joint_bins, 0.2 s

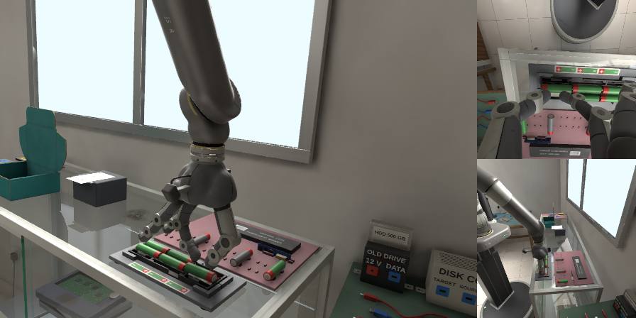R joints 26 36 39 121 -50 42 -92, 512 58 61, 0 0 -100, -52 85 0, 15, tips 0 -23 173, 30 120 161, 0 15 174, -30 118 163. Torso joints 897. Base. Camera 315 -473 352, 43 88 -19, 90 -42 8

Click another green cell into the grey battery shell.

126 131 125 128 126 125 131 47 128 123 130 128 130 127 128 137 131 128 130 127 128 128 128 128
